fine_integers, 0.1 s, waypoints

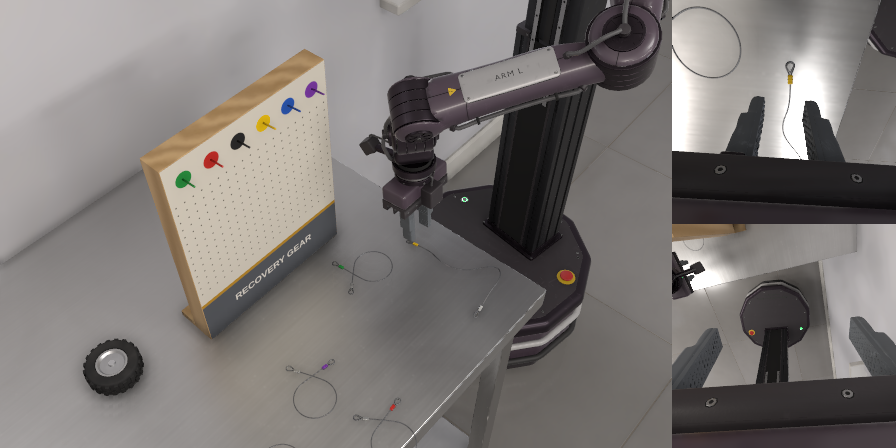R 501 -106 547, 0 0 -100, 0 -100 0, 110. L 495 196 62, -1 8 -100, -99 -14 0, 32. Camera 1099 801 1045, -38 -54 -75, -78 63 -5
50136,-10632,54688,31398,6,-20,11000,49503,19645,6175,-23287,20202,958,3235

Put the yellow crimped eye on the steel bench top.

50154,-10685,54680,31405,4,-2,11000,49527,19687,9882,-23329,20267,865,3234
